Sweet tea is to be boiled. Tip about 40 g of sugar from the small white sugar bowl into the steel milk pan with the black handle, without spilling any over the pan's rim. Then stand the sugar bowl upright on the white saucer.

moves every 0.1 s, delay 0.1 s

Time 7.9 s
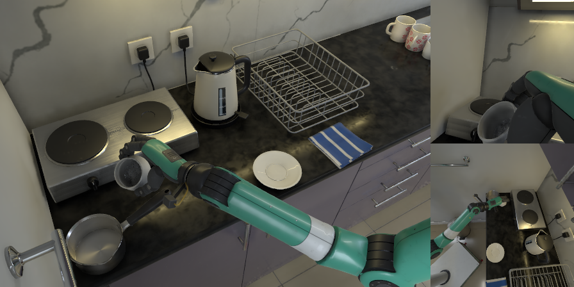C547 R439676389435574518463448577077t521509653i530605655m505608654

R472505476515497494500
R478505480513498495500
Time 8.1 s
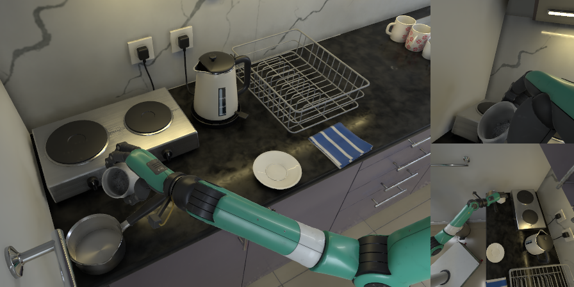C547 R432677384439575526458441569077t522509653i530605655m505608654

R484503485510498497500
R492501492505499499500
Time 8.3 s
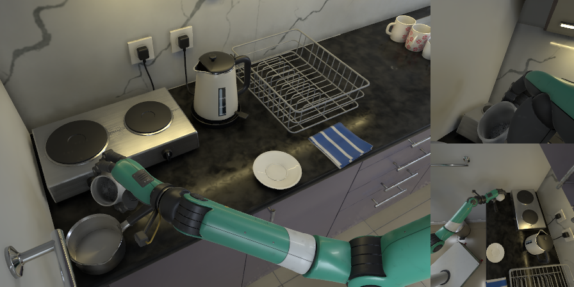C547 R427678380442574533454437562077t522509653i530605655m505608654

R498500498
hold
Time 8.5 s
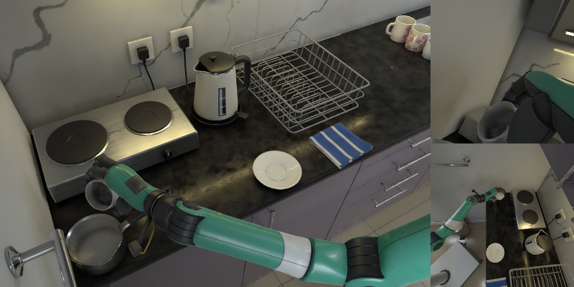C547 R424679378442573536453434559077t522509653i530605655m505608654

hold
hold
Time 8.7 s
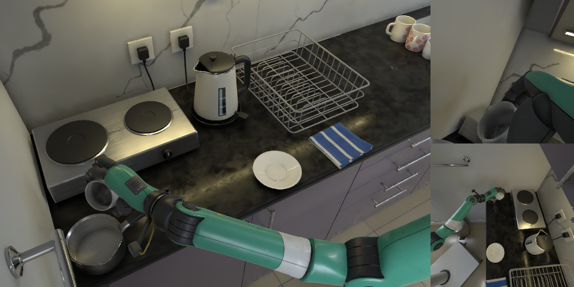C547 R424679378442573536453434559077t522509653i530605655m505608654

hold
R500499500
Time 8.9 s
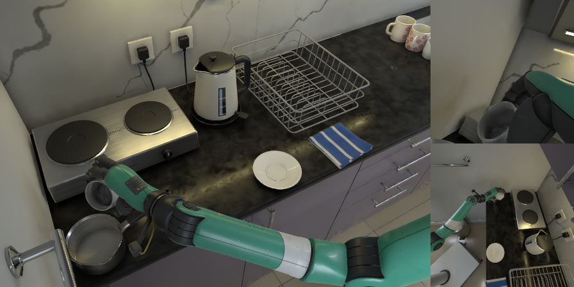C547 R424679378442573535453434559077t522509653i530605655m505608654

hold
hold
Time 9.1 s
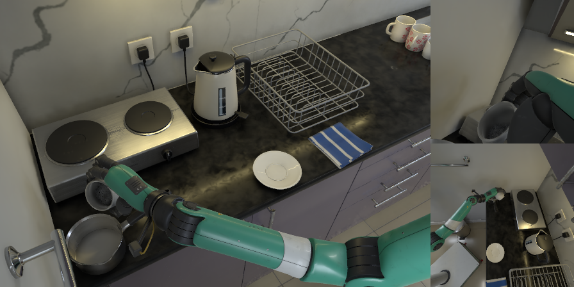C547 R424679378442573535453434559077t522509653i530605655m505608654

hold
hold
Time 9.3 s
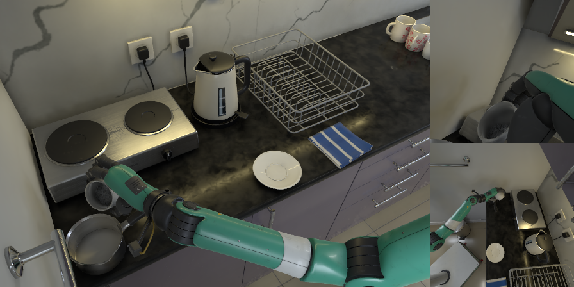C547 R424679378442573535453434559077t522509653i530605655m505608654

hold
hold
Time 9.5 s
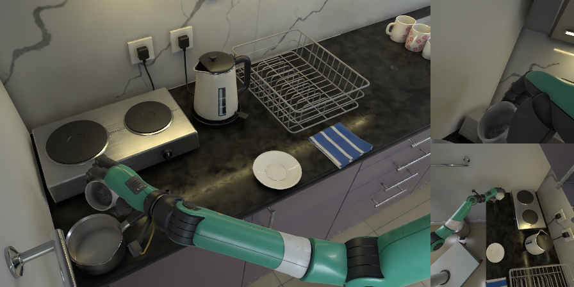C547 R424679378442573535453434559077t522509653i530605655m505608654

hold
hold
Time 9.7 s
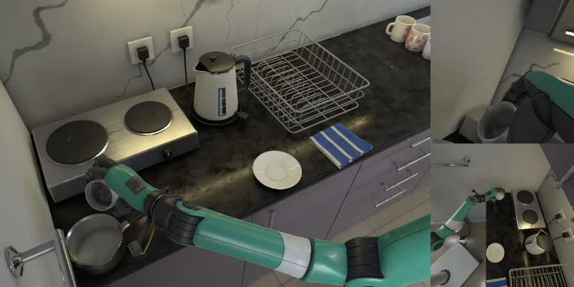C547 R424679378442573535453434559077t522509653i530605655m505608654

R499499498506500498500
R498499495512500496500
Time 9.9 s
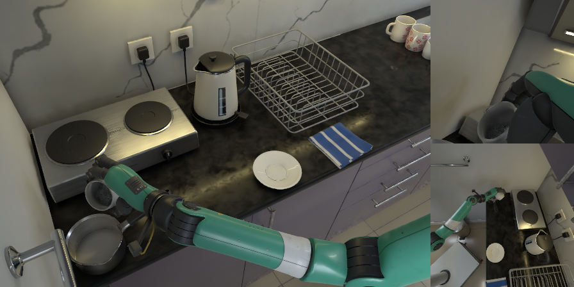C547 R424679378442573535453434559077t522509653i530605655m505608654

R497500492515499495500
R497501491516499494500
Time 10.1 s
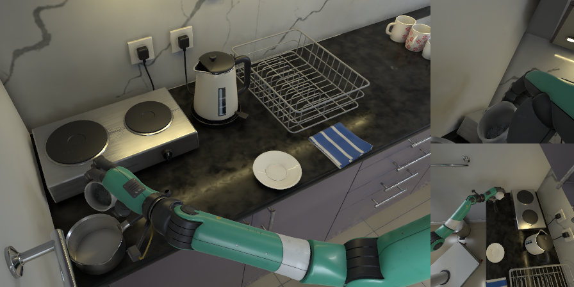C547 R424679378444572542451431553077t522509653i530605655m505608654

R496501490517499494500
R496501489518499494500
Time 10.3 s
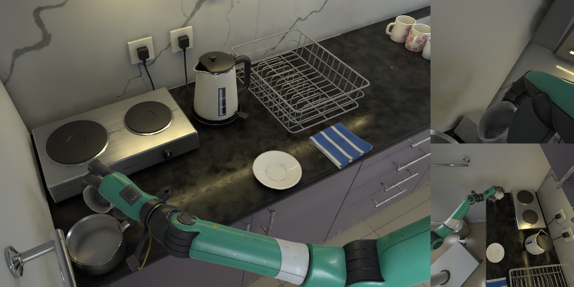C547 R423679376447569550447428544077t522509653i530605655m505608654

R497502489518499494500
R497502489517500495500
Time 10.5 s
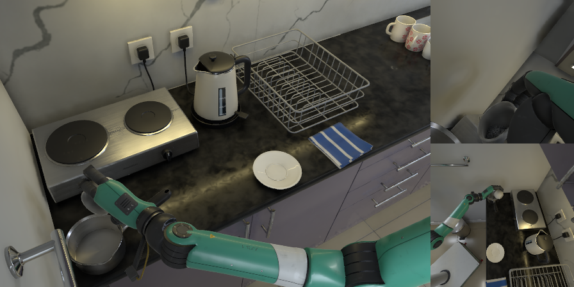C547 R422679374451564559443425534077t522509653i530605655m505608654

R496502491517500495500
R496502492517499494500
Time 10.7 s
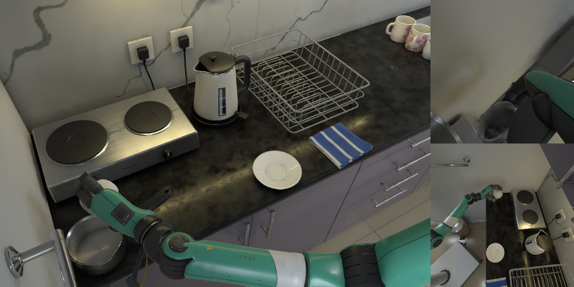C547 R422680372453558567439424524077t522509653i530605655m505608654

R498502492517499494500
R498503492517499495500
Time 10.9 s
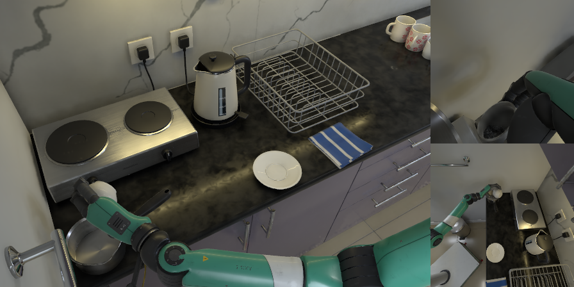C547 R421680371456551574435425513077t522509653i530605655m505607654

R498503492516499495500
R498503493515499495500
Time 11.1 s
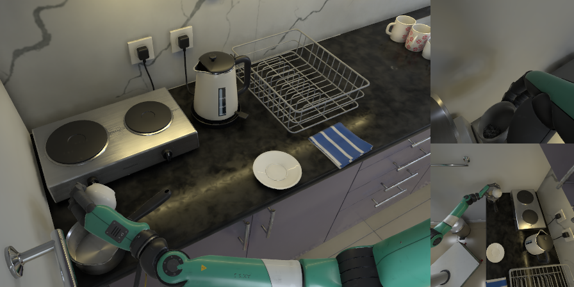C547 R421680369457543580432427503077t522509653i530605655m505607654

R498502494515499495500
R498502494514500496500
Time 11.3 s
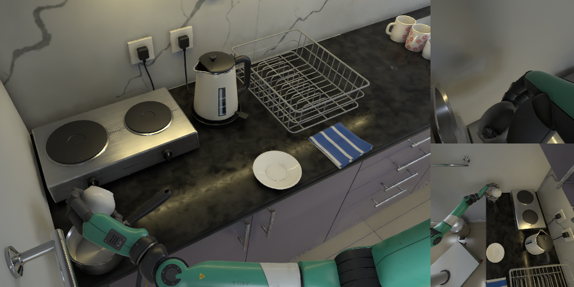C547 R420680368458535584429430494077t522509653i530605655m505607654

R498502494513500496500
R498503494514499496500
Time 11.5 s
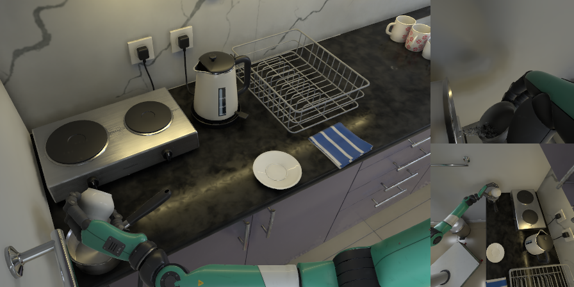C547 R420681367460527587427433487077t523509653i530605655m505607654

R498504494514499496500
R498504494513499496500
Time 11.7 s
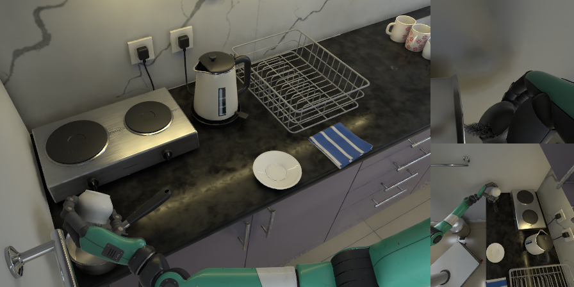C547 R419681365460519590424438480077t523509653i530605655m505607654

R499502495512500496500
R499502497510500497500
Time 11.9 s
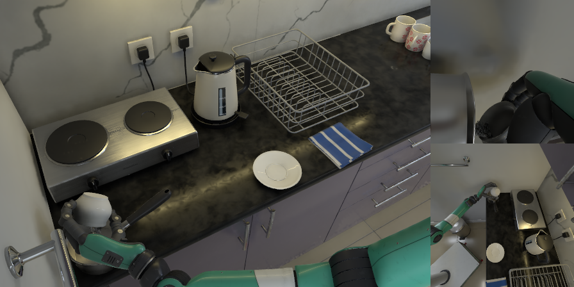C547 R419682364460512591422443473077t523509653i530605655m505607654

R499501498505500498500
hold
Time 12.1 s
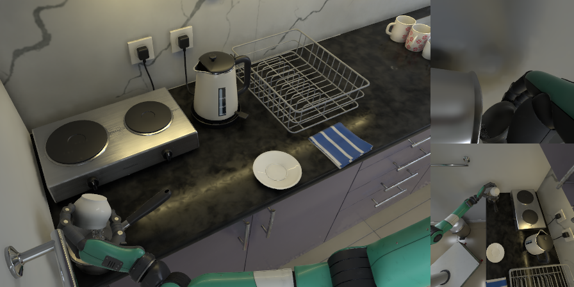C547 R418682363460505592421447469077t523509653i530605655m505607654

hold
hold
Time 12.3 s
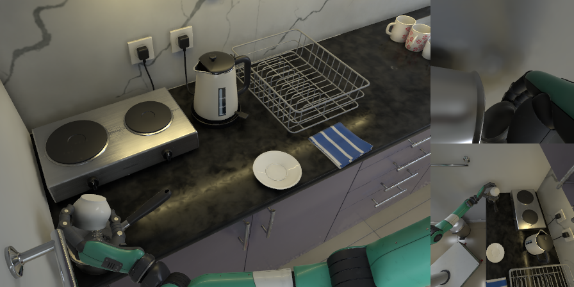C547 R418682363460505592420448468077t523509653i530605655m505607654

hold
hold
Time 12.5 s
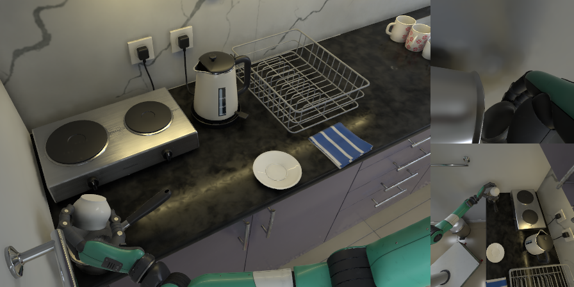C547 R418682363460505592420448468077t523509653i530605655m505607654

hold
hold
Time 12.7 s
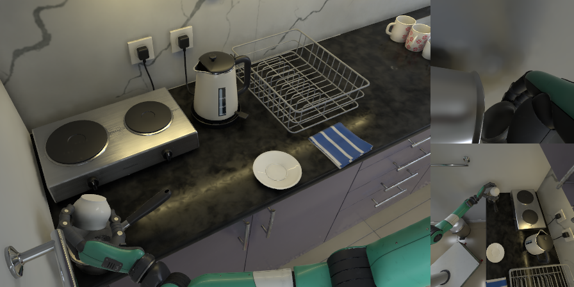C547 R418682363460505592420448468077t523509653i530605655m505607654

hold
R500495501499501504500
